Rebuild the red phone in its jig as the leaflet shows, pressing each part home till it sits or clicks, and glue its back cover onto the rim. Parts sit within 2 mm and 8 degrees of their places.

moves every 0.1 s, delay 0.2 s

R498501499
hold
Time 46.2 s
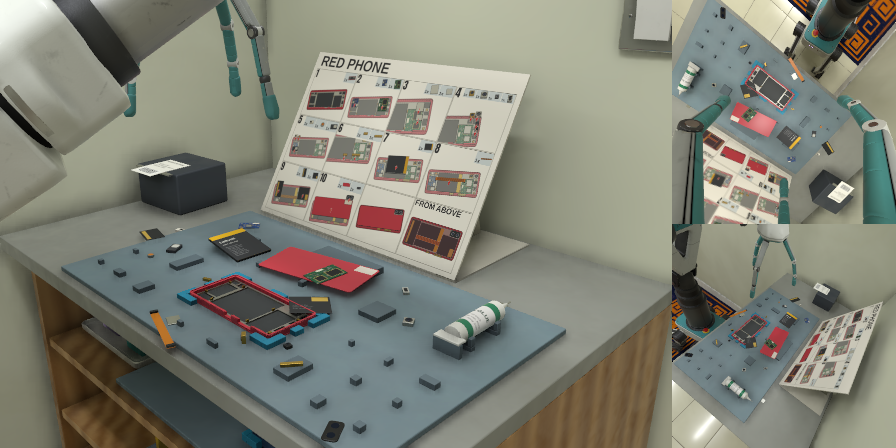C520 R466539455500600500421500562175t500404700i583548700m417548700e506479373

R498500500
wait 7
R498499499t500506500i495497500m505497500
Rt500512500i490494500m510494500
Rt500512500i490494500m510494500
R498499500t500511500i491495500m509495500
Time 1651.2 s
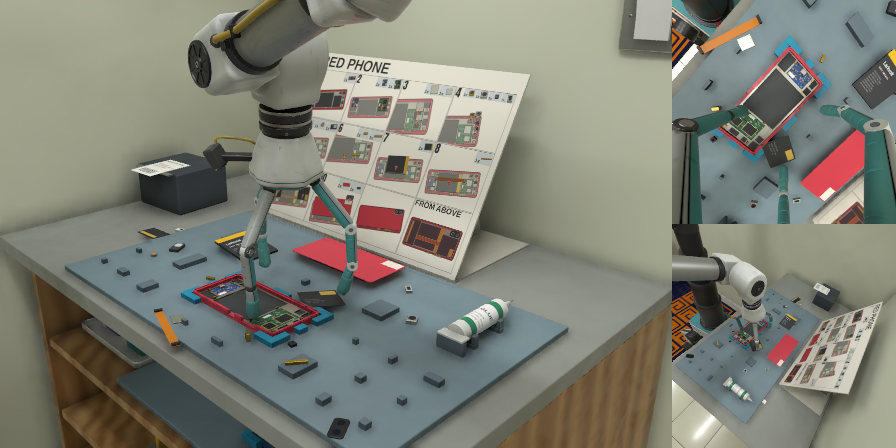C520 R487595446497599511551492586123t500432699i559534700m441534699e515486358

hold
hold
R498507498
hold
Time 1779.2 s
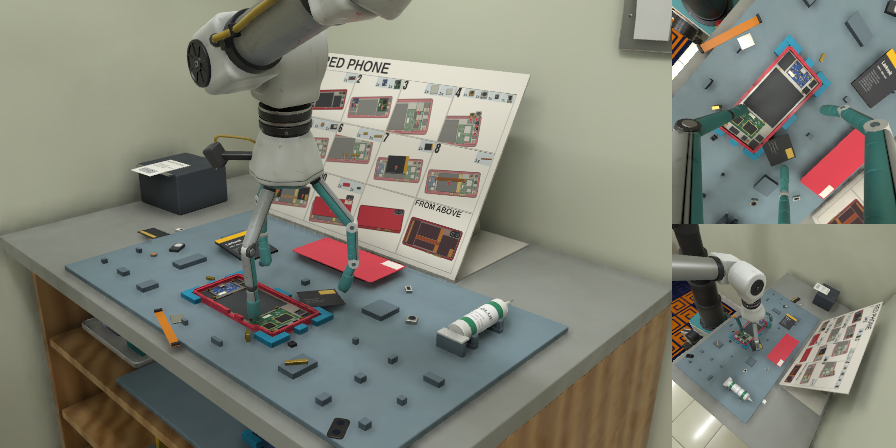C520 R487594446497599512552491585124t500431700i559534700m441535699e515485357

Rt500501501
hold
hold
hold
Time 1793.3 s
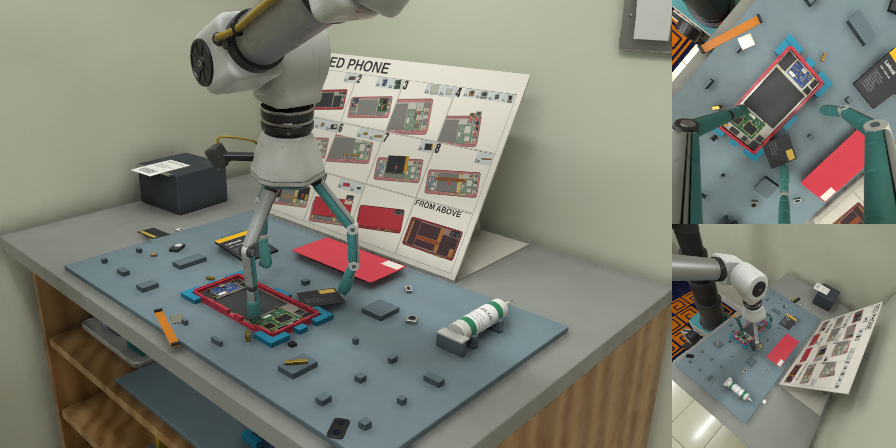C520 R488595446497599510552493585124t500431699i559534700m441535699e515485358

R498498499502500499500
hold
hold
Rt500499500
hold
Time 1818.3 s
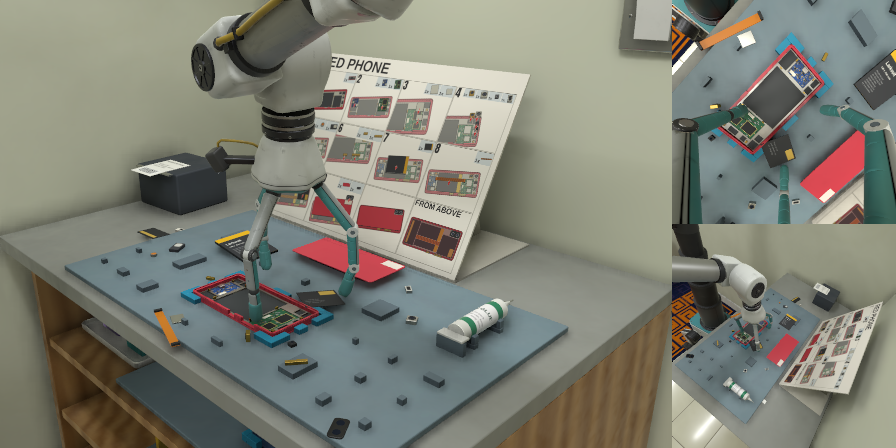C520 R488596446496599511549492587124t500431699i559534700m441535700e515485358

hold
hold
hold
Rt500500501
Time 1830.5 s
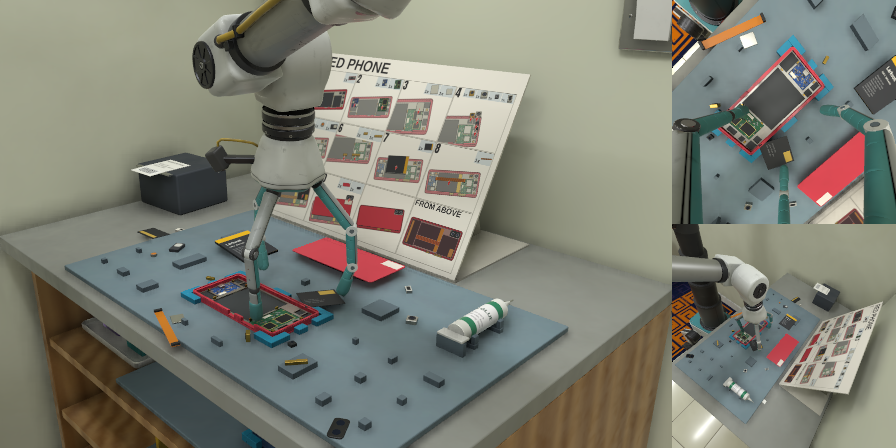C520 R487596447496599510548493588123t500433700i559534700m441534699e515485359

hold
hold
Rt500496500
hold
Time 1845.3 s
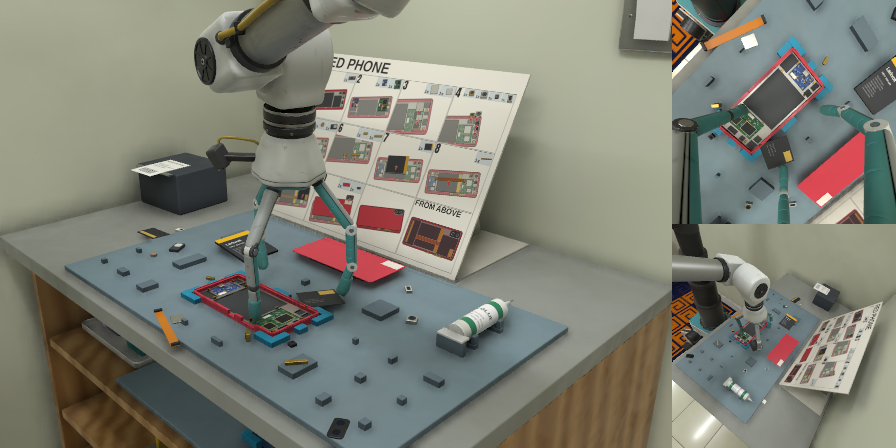C520 R487595447495599509547495588124t500432699i559534700m440534700e515485359

hold
hold
hold
hold
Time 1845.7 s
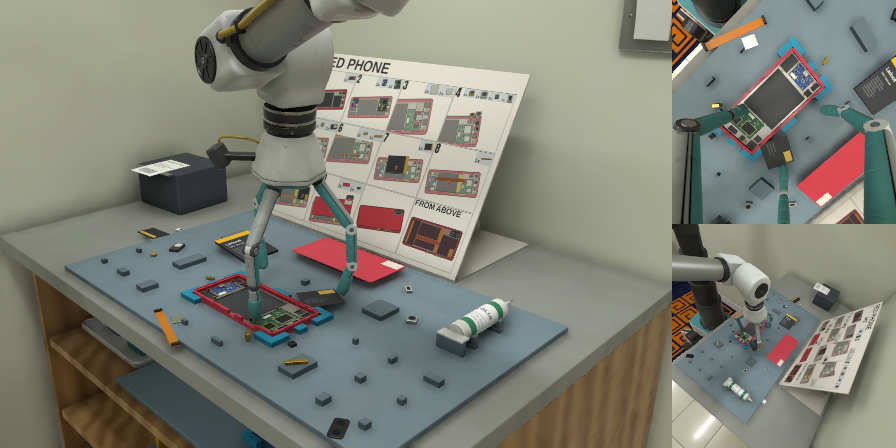C520 R487595447495599509547495588124t500432700i559534700m440534700e515485359

hold
hold
hold
hold
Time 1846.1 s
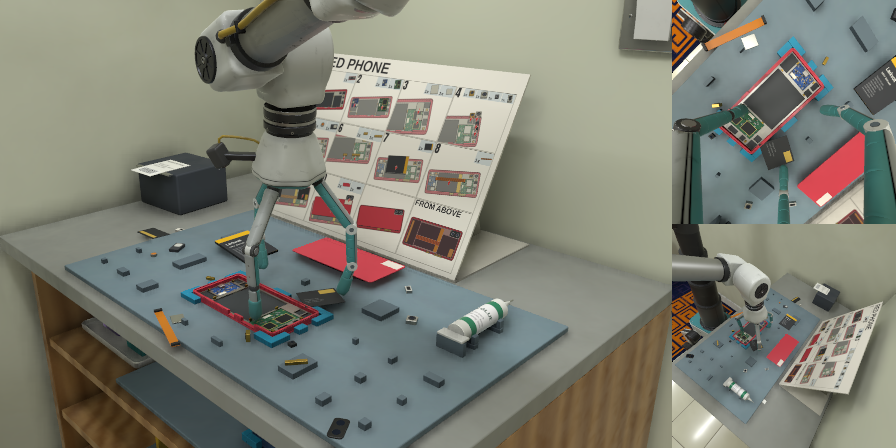C520 R487595447495599509547495588124t500432700i559534700m440534700e515485359

hold
Rt500499500
R499505497503502498500
R500500497504504497500
R500497496504505497500m500500499
R500497497
Re501496498
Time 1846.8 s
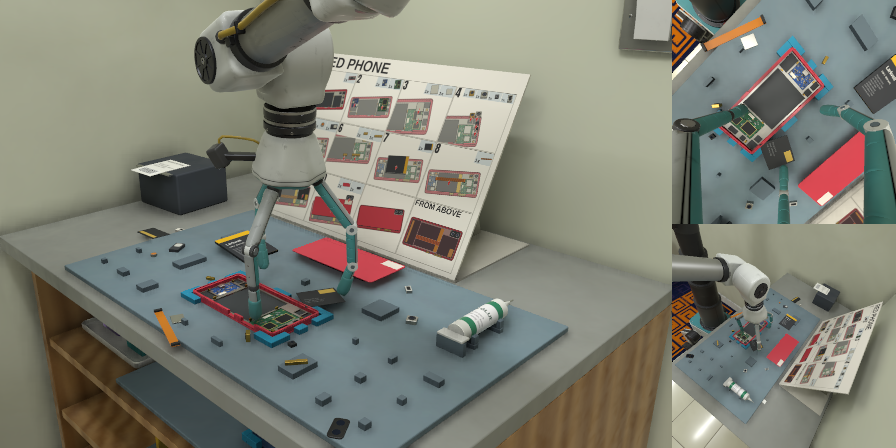C520 R487595446495599509549494587124t500432700i559534700m440534700e515485359

Rt500501500
R499502500
R498507500500500500500
R498509500499499501500
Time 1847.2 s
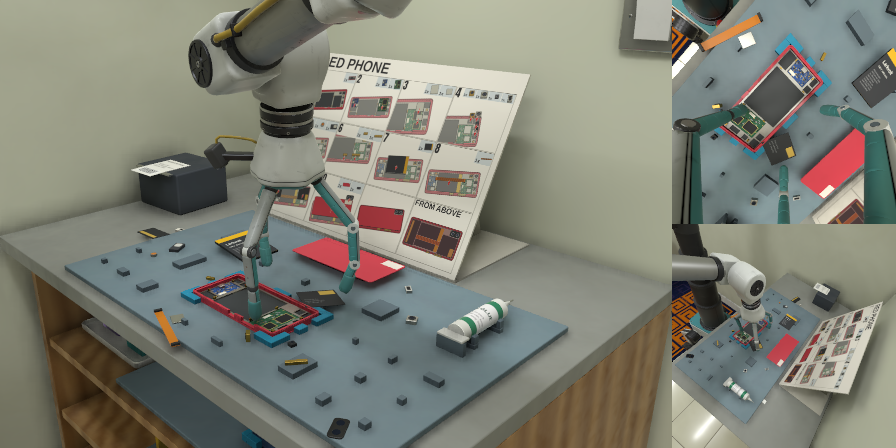C520 R488594446498599512551491585124t500431700i559534700m441534699e515485357

R497509501499496501500
R496507501500495500500
hold
hold
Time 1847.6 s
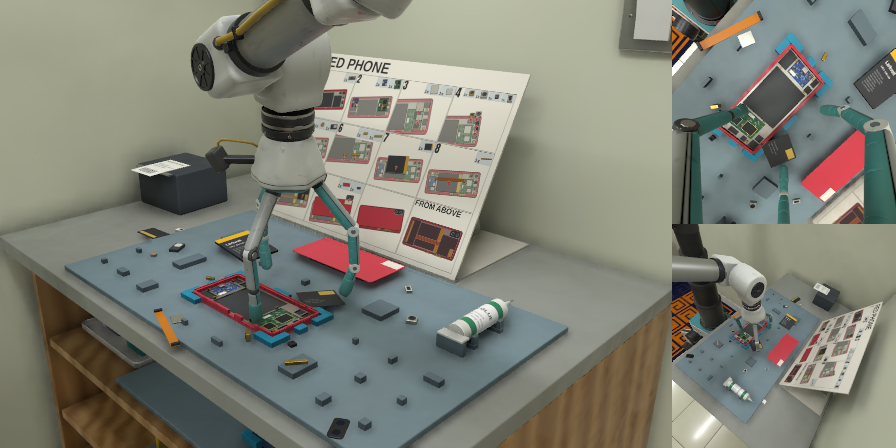C520 R488596446496599511550492586124t500432699i559534700m441534699e515485358

hold
hold
hold
Rt500499500
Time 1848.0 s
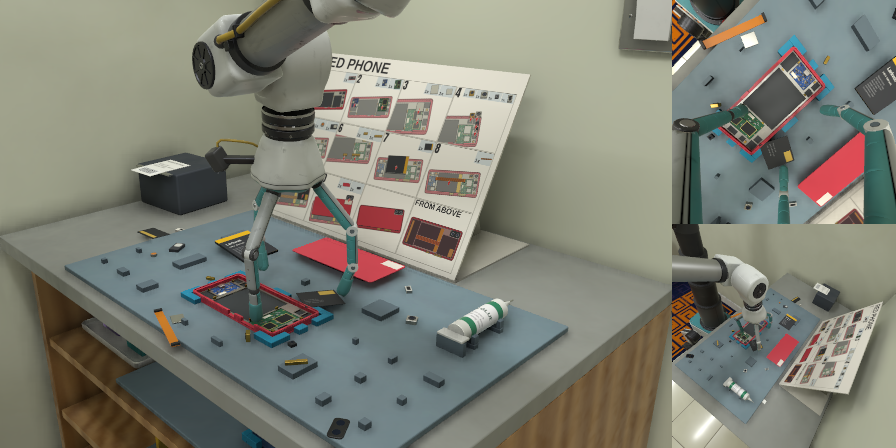C520 R487596446496599510547493588124t500432699i559534700m441534699e515485359

hold
hold
hold
Rt500499501
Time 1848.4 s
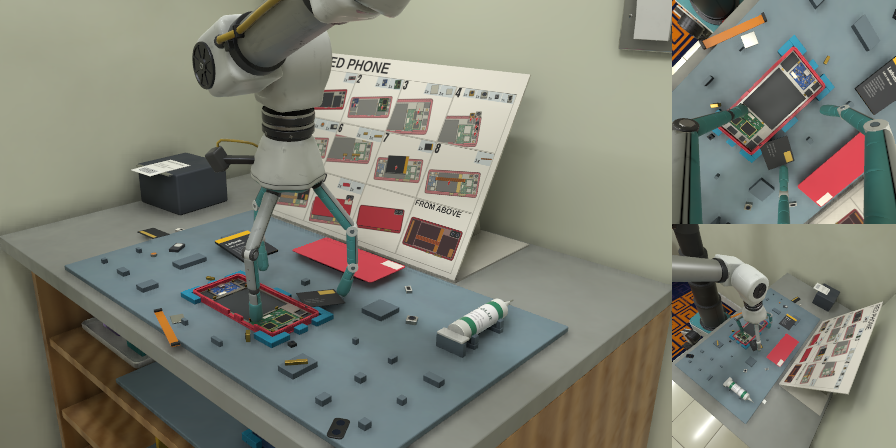C520 R487596446496599510547493588124t500432699i559534700m441534699e515485359

hold
hold
hold
hold
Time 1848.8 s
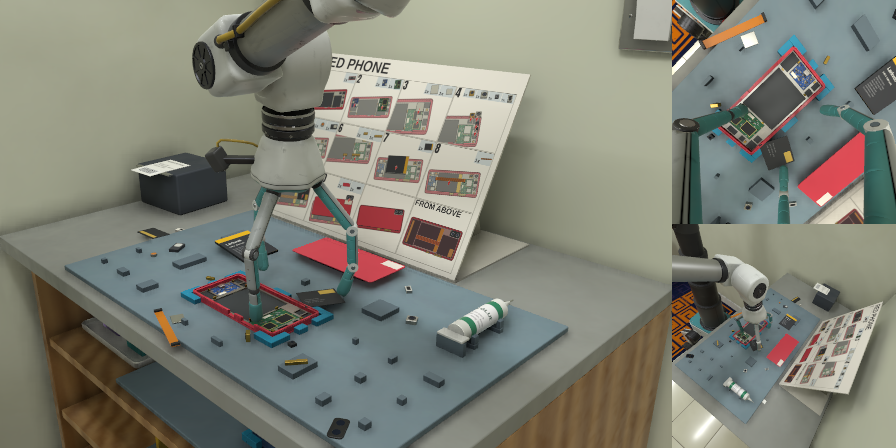C520 R487596446496599510547493588124t500432699i559534700m440534699e515485359

hold
Rm500500501
hold
R499503498502502499500m501500501
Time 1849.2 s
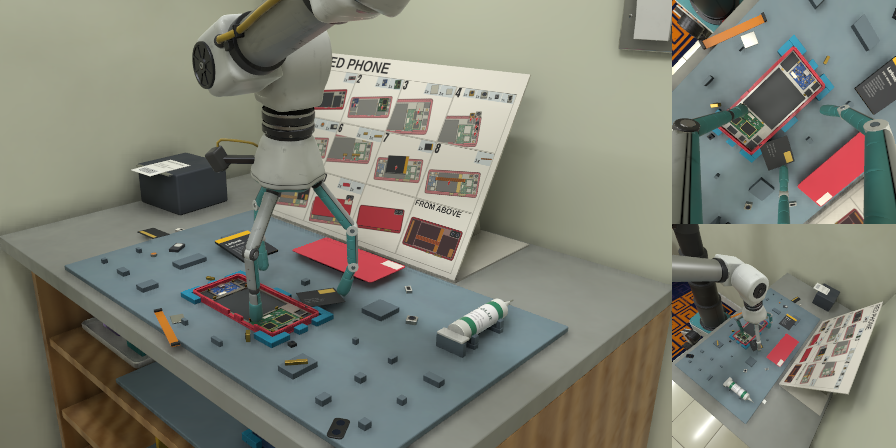C520 R487596447496599510547493588124t500432700i559534700m440534699e515485359

R500497497502504498500
R500495497502505498500
R499495498
hold
R499499500
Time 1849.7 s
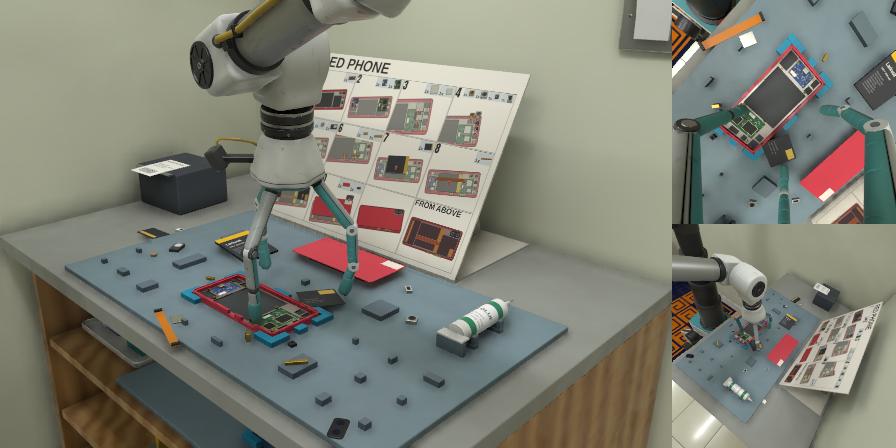C520 R488595446497599511550492586124t500431700i559534700m441534700e515485358

R499502500t500501500
R499507500
R499509500500500501500
hold
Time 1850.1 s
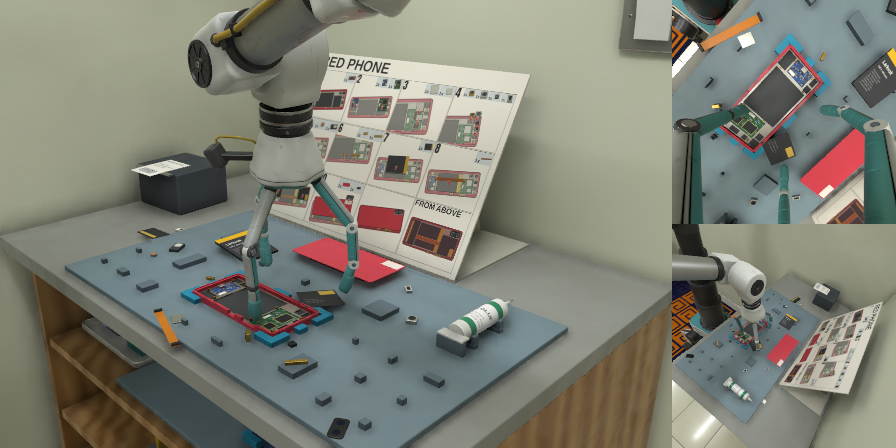C520 R488594446498599512551491585124t500431700i559534700m441534700e515485357

hold
R498505499
hold
hold
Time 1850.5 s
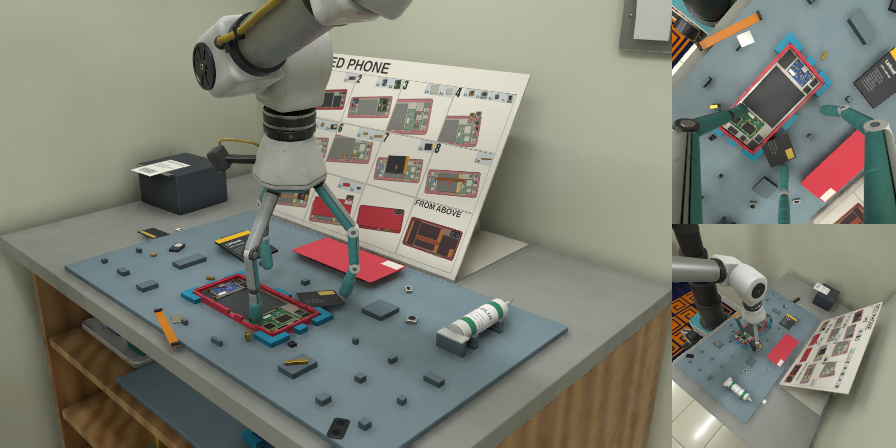C520 R488596446496599511551493586124t500431700i559534700m441534700e515485358

R497505500501498499500
R496506500501496499500
R496506500501496499500
hold
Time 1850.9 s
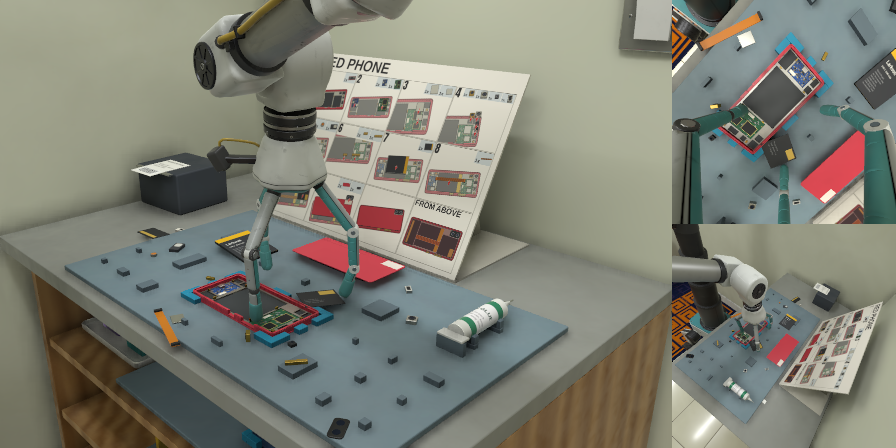C520 R488596446496599510550493586124t500432700i559534700m441534700e515485358

R498506499502499499500
R498505499
Rm500500499
hold
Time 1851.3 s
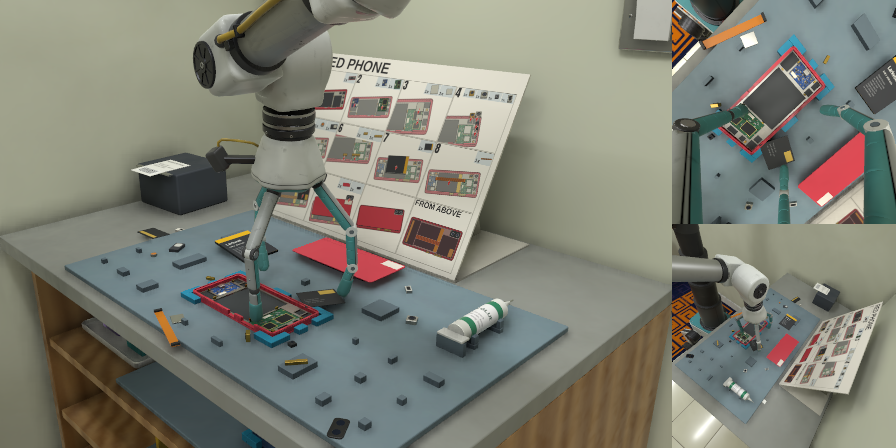C520 R487596446495599510547494588124t500432700i559534700m441534700e515485359

hold
hold
hold
hold
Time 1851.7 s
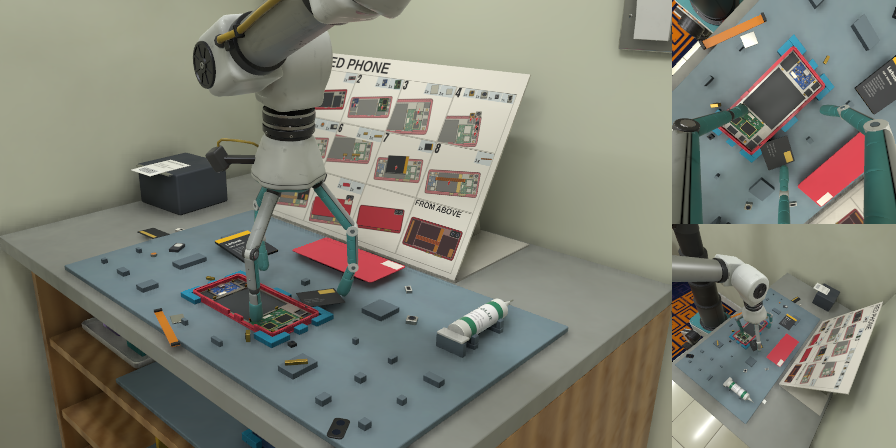C520 R487596446495599510547493588124t500432700i559534700m441534699e515485359

hold
Rm500500501
hold
hold
Rm501499500
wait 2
Rm501499500
R499500498502503498500
R500495497502505498500
R500494497t500499500
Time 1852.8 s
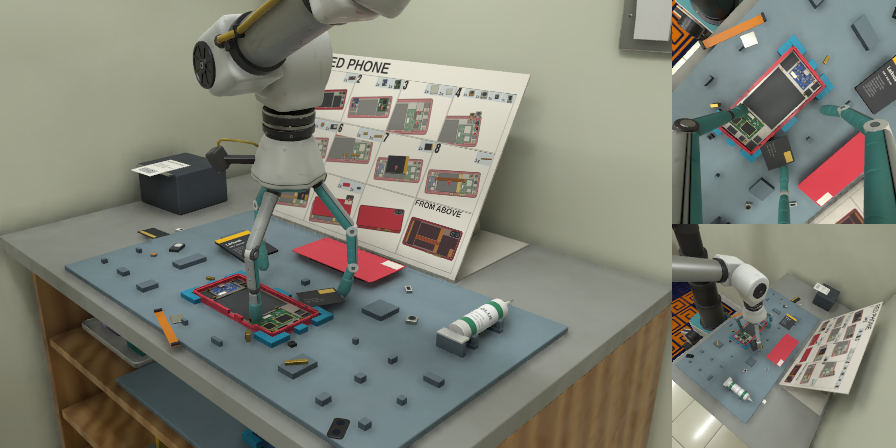C520 R487596447496599510547493588124t500432699i559534700m440535700e515485359

R499495498502503499500
Rt500500499
R498501500t500501500
R499505500
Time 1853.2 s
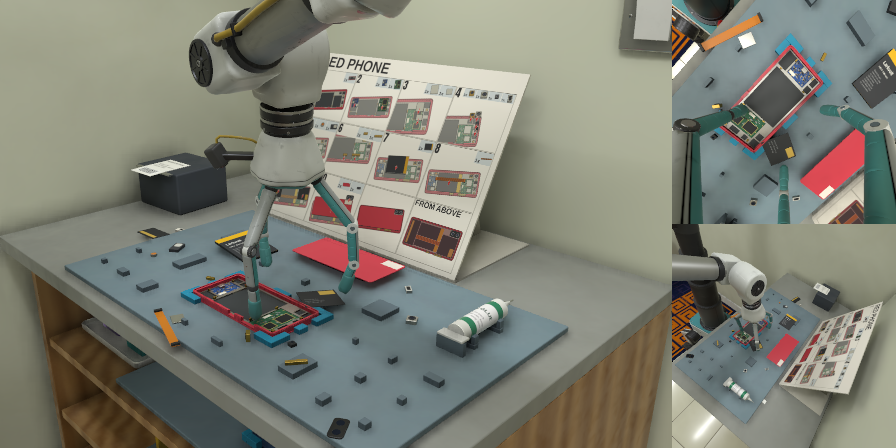C520 R488594446497599511551491586124t500431700i559534700m441534700e515485357

R498509500500499500500
R497510500500497501500
R496508501500495500500
R497507501500496500500
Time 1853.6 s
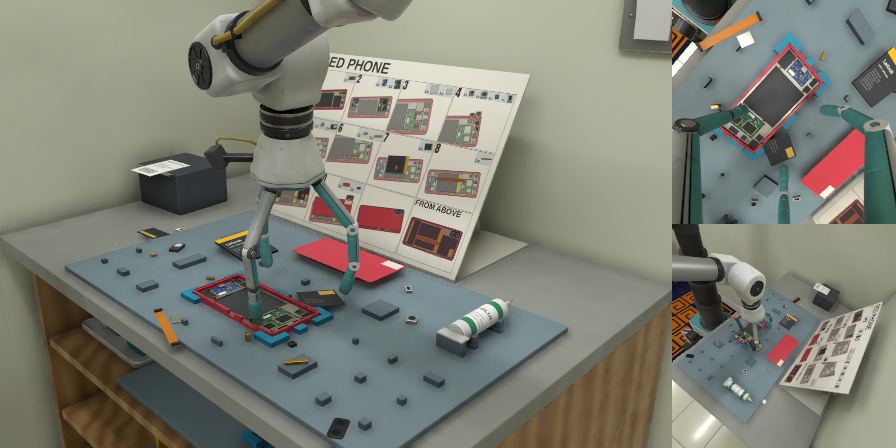C520 R488595446498599512551491585123t500432700i559534700m441534700e515486357

hold
hold
Rt500500501
hold
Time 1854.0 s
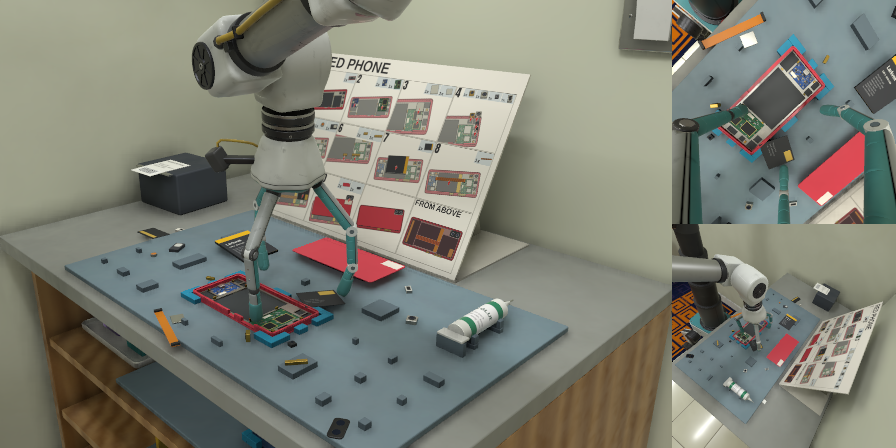C520 R487596447496599510548493588123t500432699i559534700m441534700e515485359

hold
hold
hold
hold
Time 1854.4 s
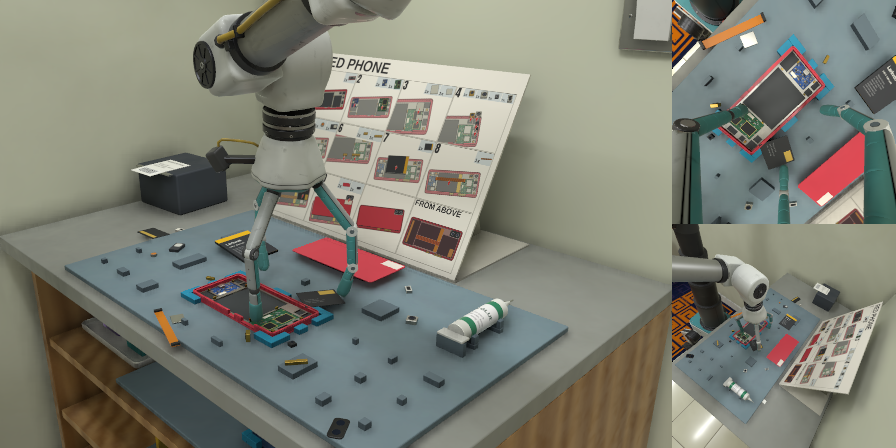C520 R487596447495599510548494588123t500432700i559534700m441534700e515485359

hold
hold
hold
hold
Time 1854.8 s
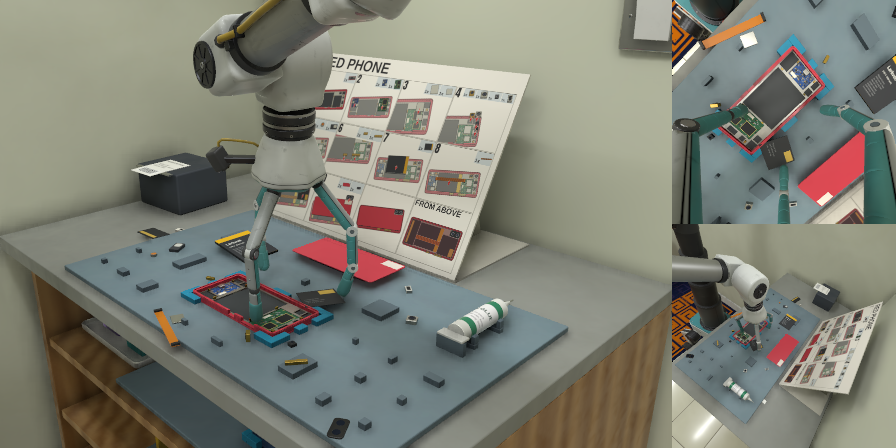C520 R487596447496599510548494588124t500432700i559534700m441534700e515485359

hold
Rm499500500
hold
hold
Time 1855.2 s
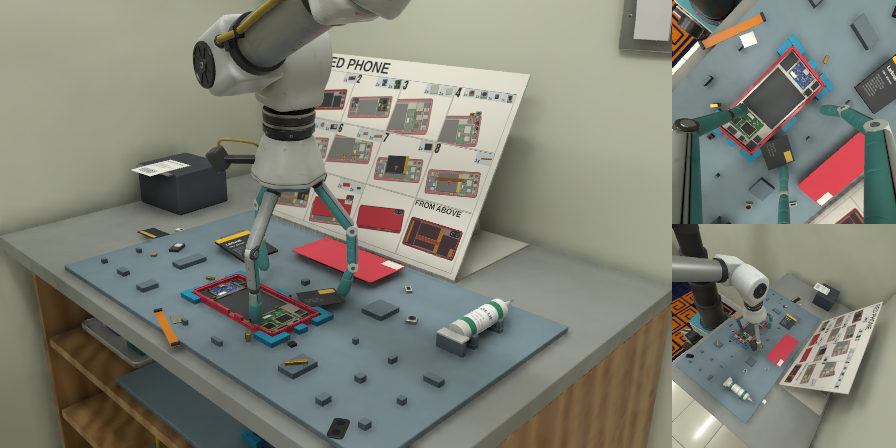C520 R487596447496599510548493588124t500431700i559534700m441534700e515485359

R498505498
R499500498502502498500
R500495497503505498500m501500500
R500495497
hold
Rt500500499
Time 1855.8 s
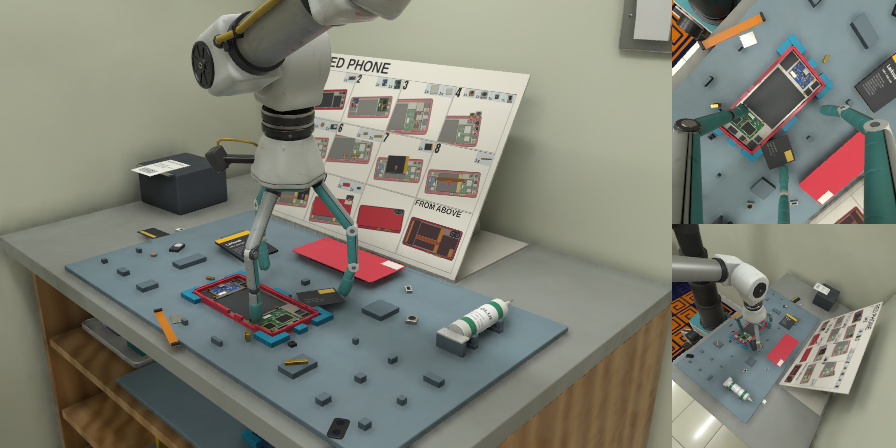C520 R488595446497599510549493587124t500432700i559534700m440534700e515485358

hold
R498504500500500500500
R498508500
R497509501499497501500
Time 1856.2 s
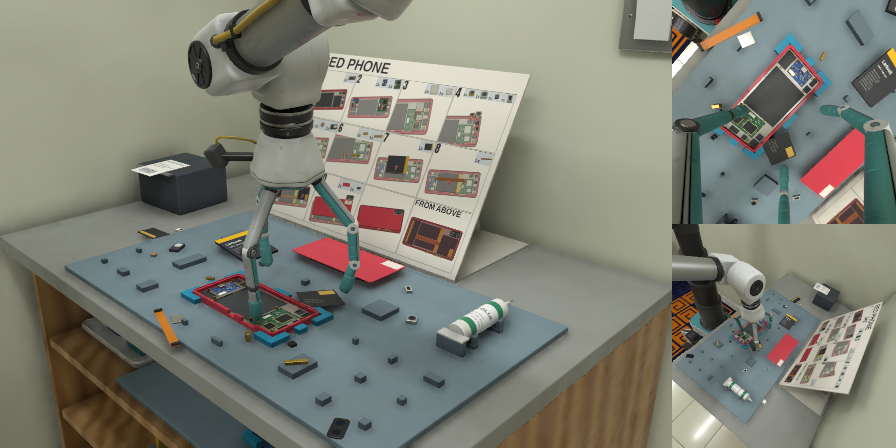C520 R488594446498599512551491585124t500432699i559534700m441534700e515485356

R497507502499495500500
hold
R497506500t500500501
hold
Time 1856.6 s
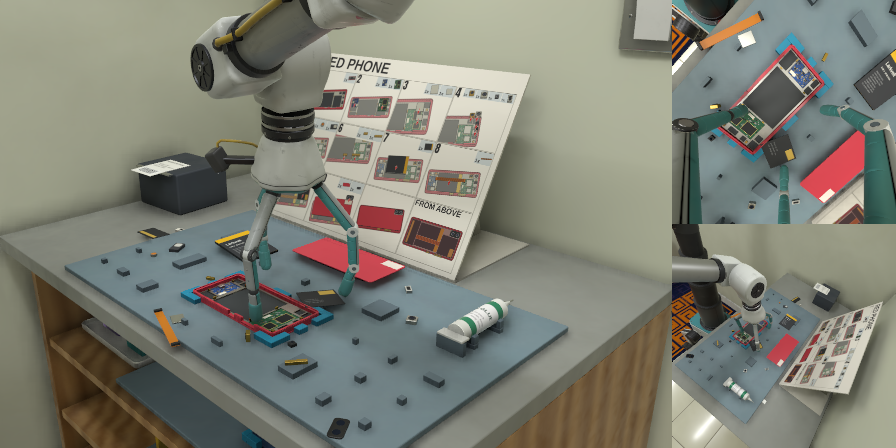C520 R488596446496599511549492587124t500431699i559534700m441534700e514486358

hold
Rt500500501
R498505499502500499500
Rt500500501
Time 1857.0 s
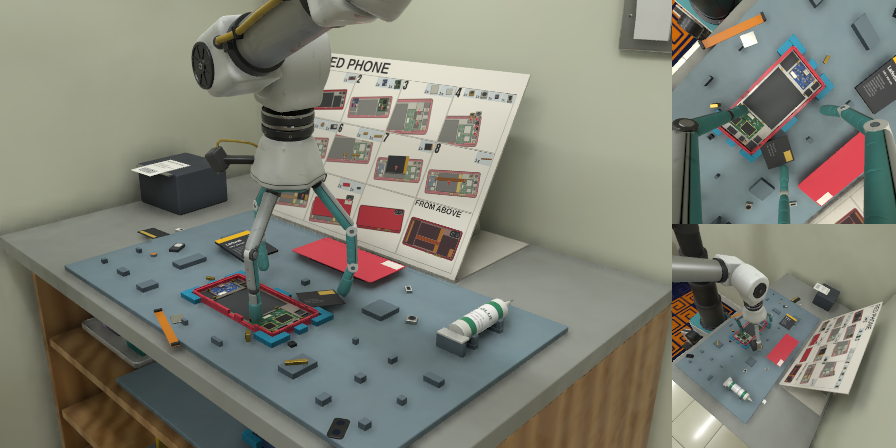C520 R487596447496599510548493588124t500432699i559534700m441534700e514486359

hold
hold
hold
hold
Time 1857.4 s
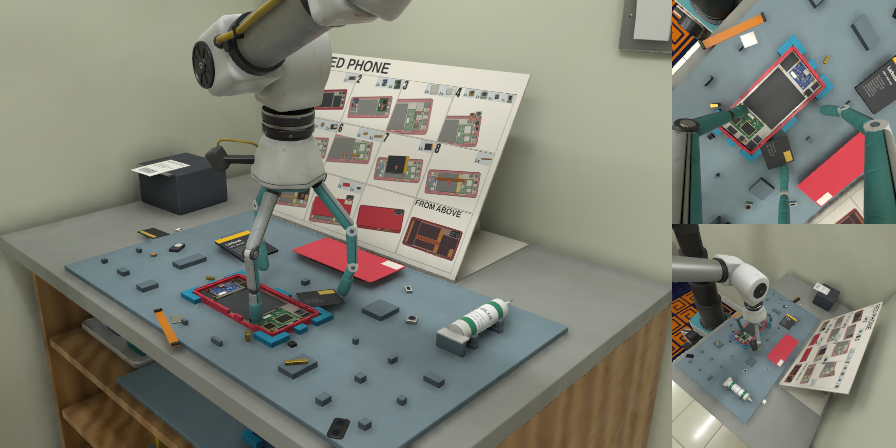C520 R487596447496599510547493588124t500431700i559534700m441534700e514486359

hold
hold
hold
Rt500501501
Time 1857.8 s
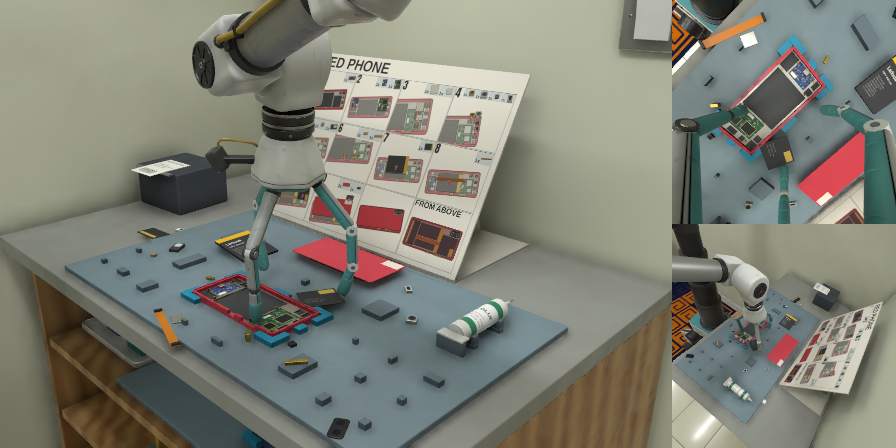C520 R487596447496599510547493588124t500431700i559534700m441535700e514486359

hold
hold
hold
Rm500499500
hold
Rt500501500
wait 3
R499503498502502499500
R500497497502504499500e501497496
R500495497502505498500
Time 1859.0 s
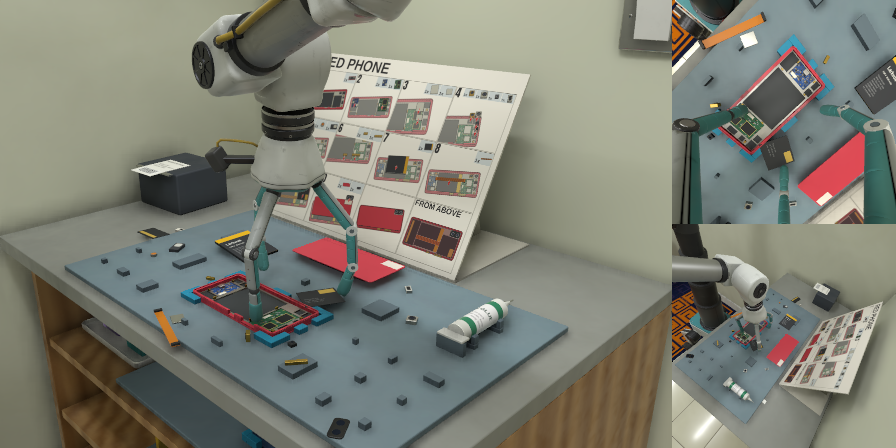C520 R487596447496599510547493588124t500431699i559534700m441534699e514486359

R500495498
Rt500499500
R499499499
R499502500
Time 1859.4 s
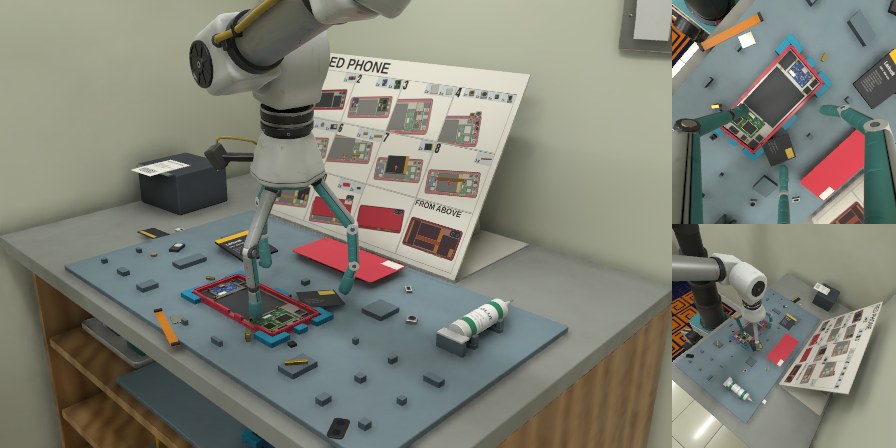C520 R488595446497599511551492586123t500432700i559534700m441534699e515485357

R498507500500500501500
R498509500500499501500
R497509501500496501500
R496507501500495500500
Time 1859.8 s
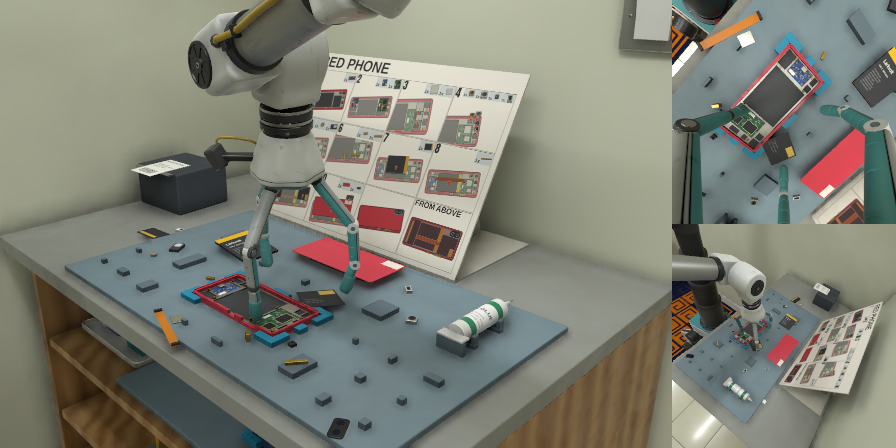C520 R488595446498599512551491585124t500432700i559534700m441534699e515485357

hold
hold
hold
hold
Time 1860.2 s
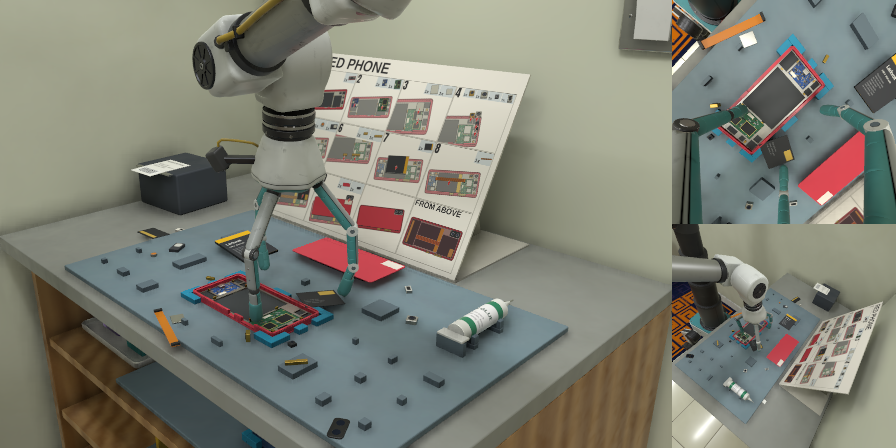C520 R487596447496599510548493588124t500431699i559534700m441534699e515485359

hold
hold
hold
Rt500501500
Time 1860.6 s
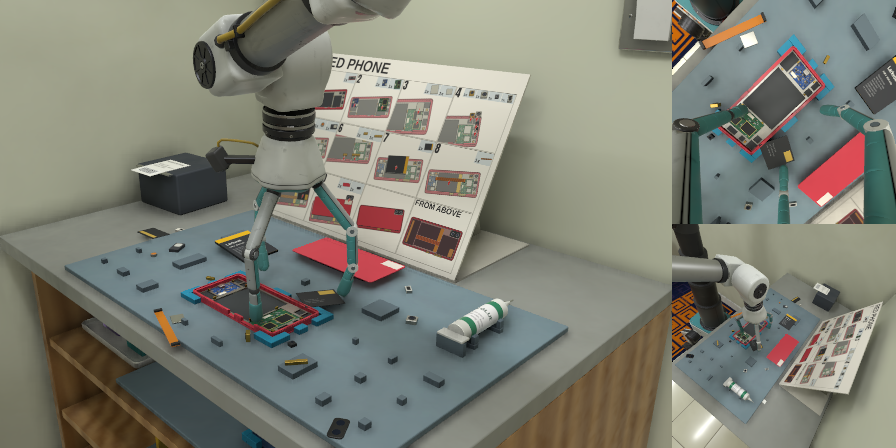C520 R487596447496599510547494588124t500431699i559534700m441534699e515485359

hold
hold
Rt500500501
hold
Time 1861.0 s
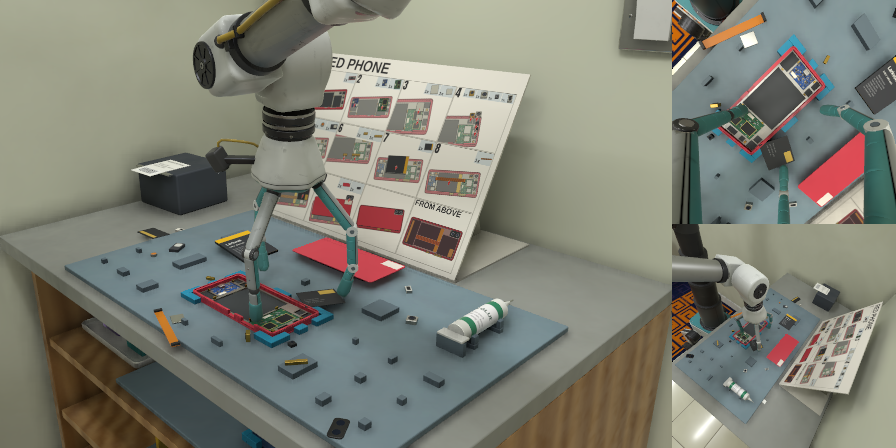C520 R487596447496599510547494588124t500432699i559534700m441534699e515485359

hold
hold
hold
hold
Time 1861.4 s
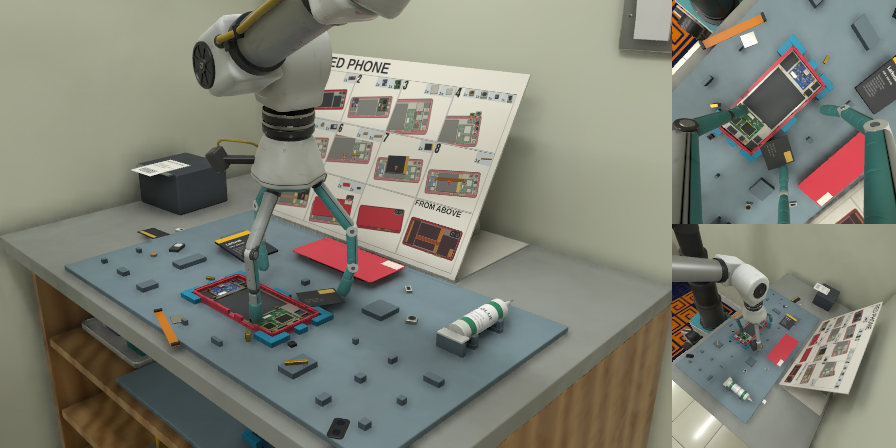C520 R487596447496599510547493588124t500431699i559534700m441534699e515485359

Rt500501501m501500500
R499502498502501499500
R500497497503504498500
R500495497503505498500
R500495498
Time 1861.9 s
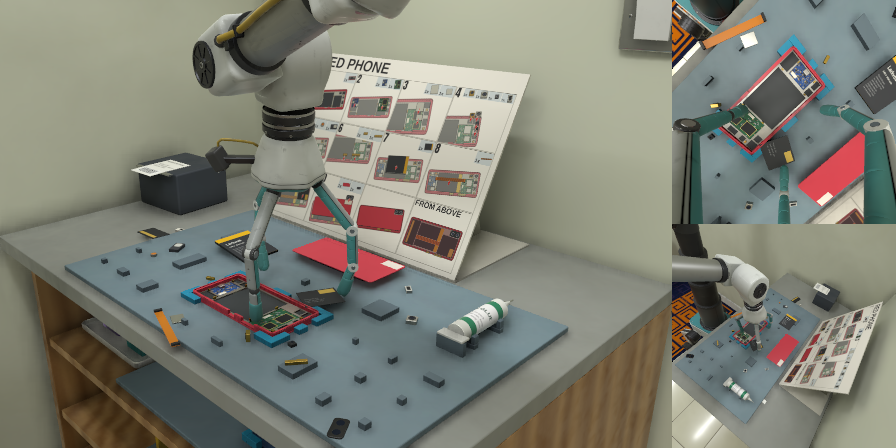C520 R487596446496599510548493588124t500432700i559534700m441535699e515485359

hold
Rt500499499
R498503500500500500500
R498507499
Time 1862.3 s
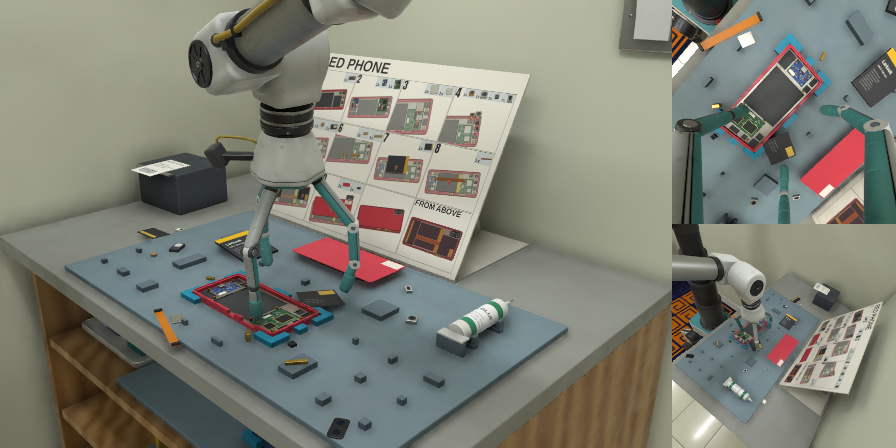C520 R488594446498599512551491585123t500432700i559534700m441534699e515485356

R498510500499499501500
R497508501499496500500
R496507501500495500500
hold
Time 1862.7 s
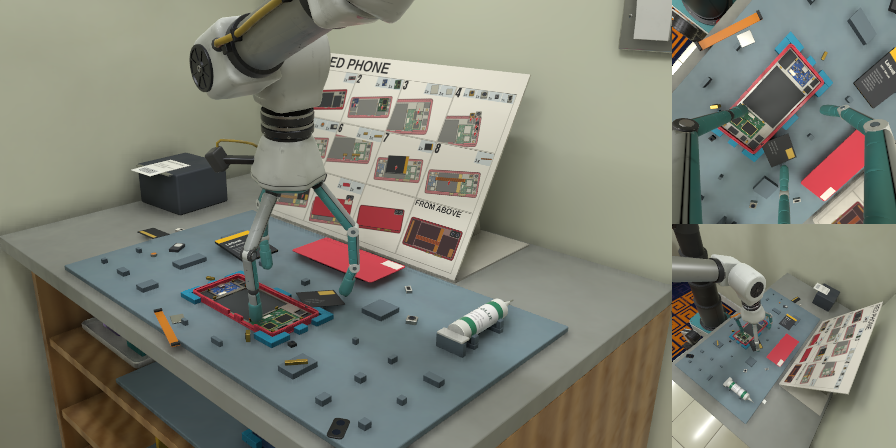C520 R488596446497599511551492586124t500432699i559534700m441534699e515486357

Rt500501501
hold
hold
hold
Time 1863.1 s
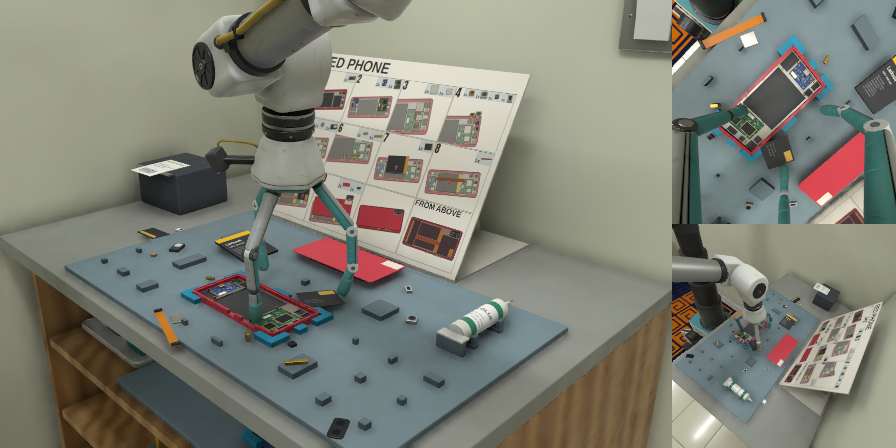C520 R487596446496599510547493588124t500432699i559534700m441534699e515486358

Rt500500501
hold
hold
hold
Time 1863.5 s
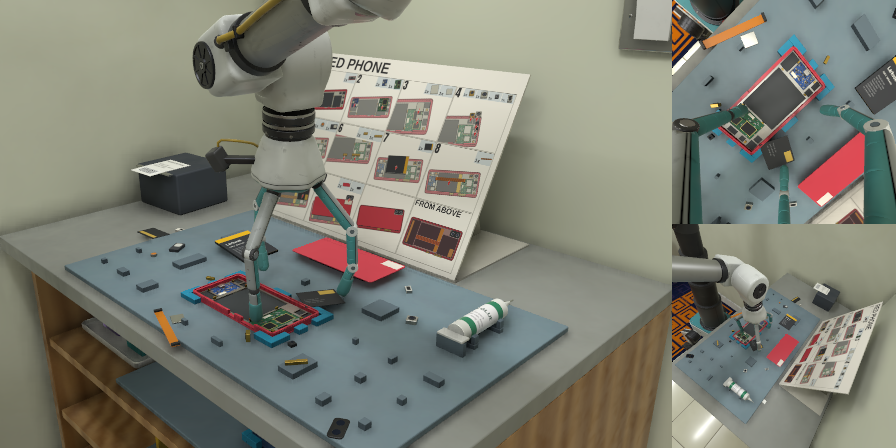C520 R487596446495599510547493588124t500432699i559534700m441534699e515485359

hold
hold
hold
hold
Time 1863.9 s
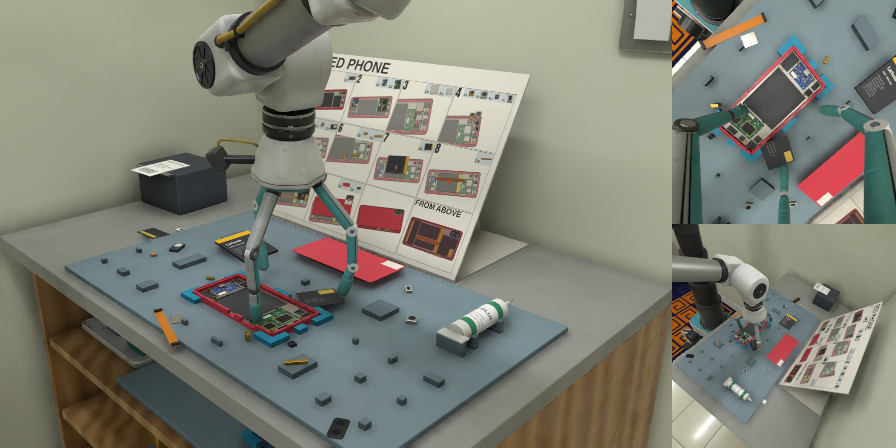C520 R487596446496599510547493588124t500432699i559534700m441534699e515485359

hold
Rm499500500
hold
hold
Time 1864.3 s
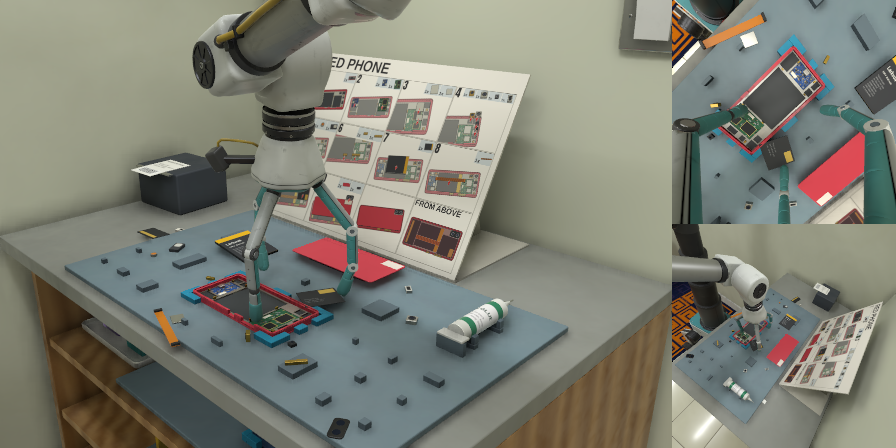C520 R487596446496599510547493588124t500431700i559534700m440534699e515485359

Rm500499500
hold
R498505499
R499500498502503498500t500501501
R500495497502505498500
R500495497
hold
R499498499t500499499
R499500500
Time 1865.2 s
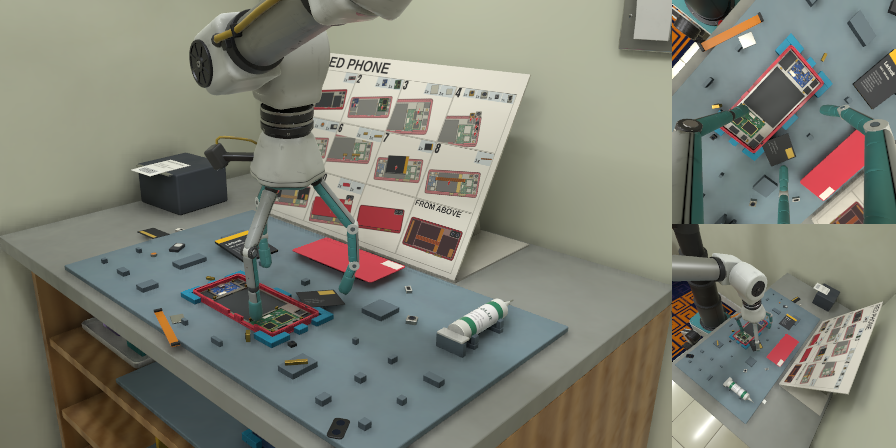C520 R488595446497599511551492586123t500432700i559534700m440534699e515485357

R499504500
R499509500
R497510501500498501500
R496507502500496501500e500500508
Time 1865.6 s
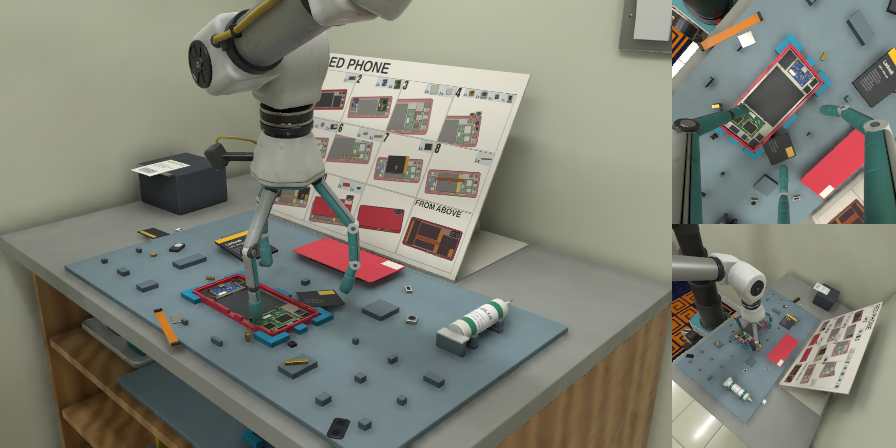C520 R488595446498599512551491586124t500431700i559534700m440534699e515485356

R496507501500496500500
hold
Rt500501501
R498505499502500499500t500501501
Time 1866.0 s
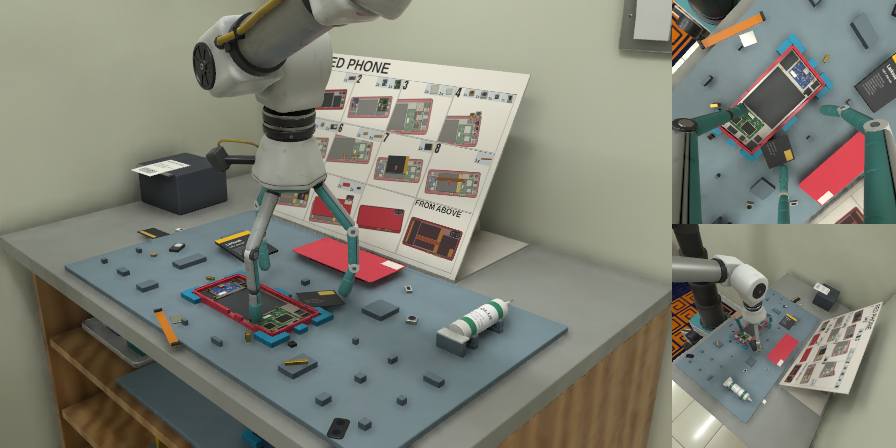C520 R487596446496599510548493588125t500431699i559534700m440534699e515485358

Rt500501501
hold
hold
Rt500501501
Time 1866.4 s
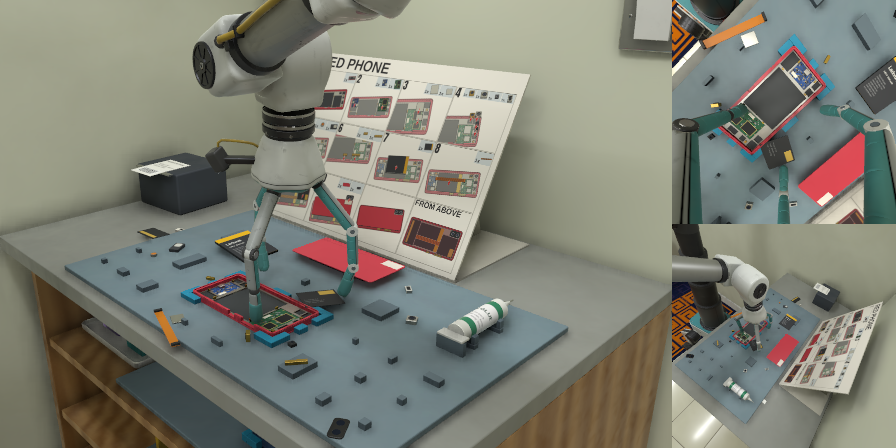C520 R487596446496599510547494588124t500431699i559534700m440534699e515485359

hold
hold
hold
hold
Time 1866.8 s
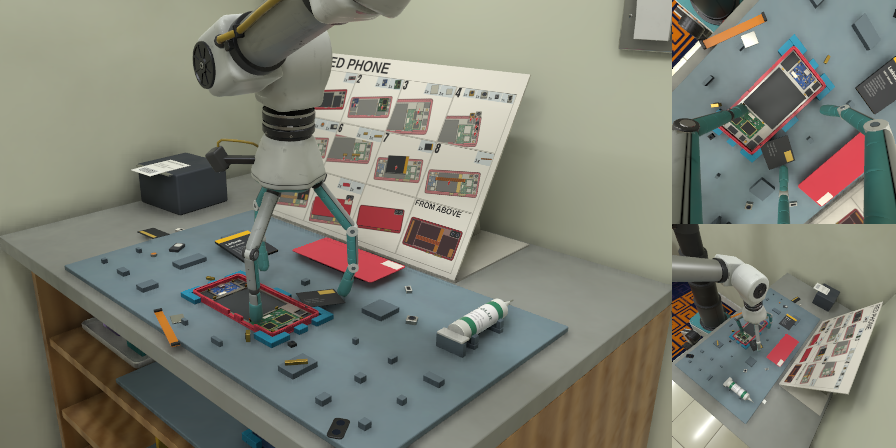C520 R487596446496599510547494588124t500431699i559534700m440534699e515485359

hold
hold
Rt500502501
hold
